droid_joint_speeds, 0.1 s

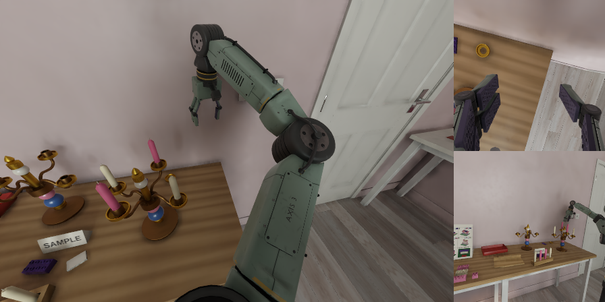R joints 49 111 -64 75 103 -107 19, 789 -62 320, 20 7 -98, 26 -96 -1, 78. Torso joints 577. Base. Camera 241 -19 562, 78 -18 -59, -22 -98 0

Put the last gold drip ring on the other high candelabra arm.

[-0.12, -0.32, -0.07, 0.37, -0.12, 0.20, -0.17, 0.35, -0.002, 0.000, 0.000, 0.00]
